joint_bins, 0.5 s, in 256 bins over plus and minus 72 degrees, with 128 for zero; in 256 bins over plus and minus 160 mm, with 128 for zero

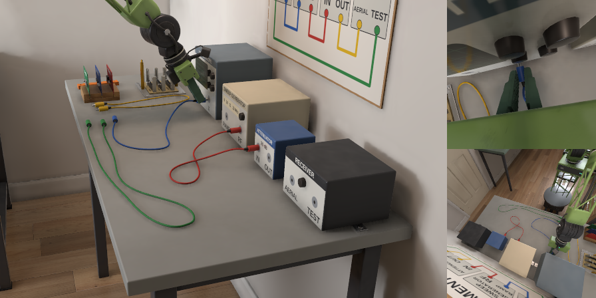R joints -13 54 81 -6 17 8, 1096 227 840, 48 8 -88, 16 -99 0, 12. Torso joints 595. Base. Camera 885 -1241 1344, 17 90 -40, 98 -18 2

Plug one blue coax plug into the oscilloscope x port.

128 130 124 129 131 127 0 128 128 128 128
